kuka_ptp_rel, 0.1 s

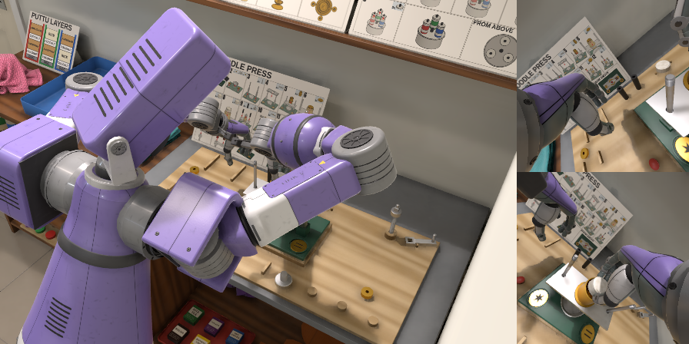R joints -44 140 56 122 57 -58 85, 491 -103 207, 1 -4 -100, 99 14 0, 31, tips 15 21 124, 23 66 125, 6 66 125, -10 43 56. L joints 104 36 -93 105 48 -69 70, 547 66 160, 0 0 -100, -99 14 0, 44, tips 15 -17 124, 24 -76 125, 7 -77 125, -10 -40 66. Torso joints 472. Base. Camera -414 -585 1100, 65 39 -65, 52 -85 1

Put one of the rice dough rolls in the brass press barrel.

R: PTP_REL {A1 -0.21, A2 -0.05, A3 -0.16, A4 0.08, A5 -0.43, A6 0.07, A7 0.25}
R: GRIP(16.1)
L: GRIP(44.3)
